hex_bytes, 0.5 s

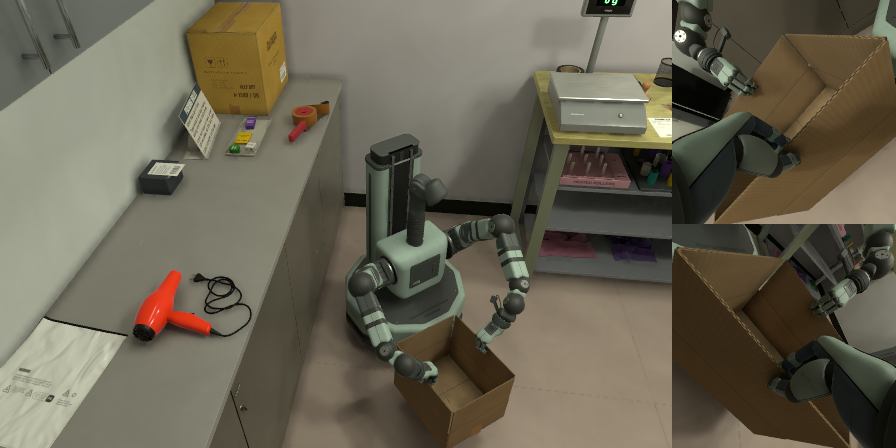R 230 1526 978, 0 100 -1, 86 0 50, 0, tips 12 31 104, 18 43 106, 3 44 105, -11 42 102. L 452 1525 1113, 0 100 1, 87 0 50, 0, tips 13 -32 104, 18 -43 105, 3 -44 105, -10 -44 102. Base. Camera 1895, -3 64 76, 100 4 0

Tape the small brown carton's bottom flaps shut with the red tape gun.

7E683C724800800800FFF8008008008008008008008008008008008007E683E717800800800FFF800800800800800800800800800800800800800800800
